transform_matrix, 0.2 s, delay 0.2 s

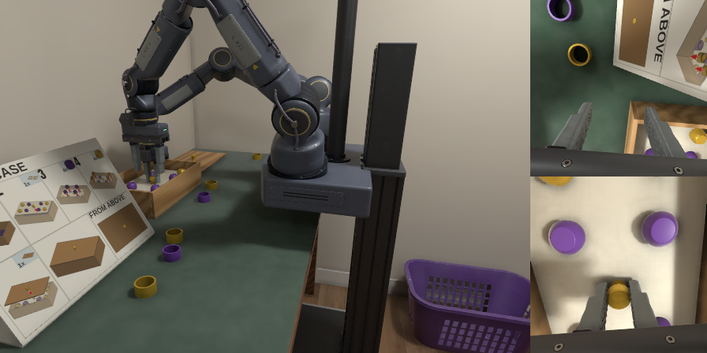R 593 6 63, -1 0 -100, -100 -1 1, 23. L 453 234 185, -1 0 -100, 100 1 -1, 58. Base. Camera -73 1022 464, 23 -92 -32, -97 -25 2
right matrix: 0.014 -1.000 -0.005 0.593 -1.000 -0.014 -0.002 0.006 0.002 0.006 -1.000 0.063; gripper: 0.023
left matrix: -0.015 1.000 -0.007 0.453 1.000 0.015 0.002 0.234 0.002 -0.007 -1.000 0.185; gripper: 0.058
base: 0.000 0.000 0.000

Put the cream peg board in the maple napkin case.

right matrix: 0.017 -1.000 0.010 0.593 -1.000 -0.017 -0.002 0.006 0.002 -0.010 -1.000 0.059; gripper: 0.048
left matrix: -0.015 1.000 -0.007 0.427 1.000 0.015 0.002 0.260 0.002 -0.007 -1.000 0.174
base: 0.000 0.000 0.001
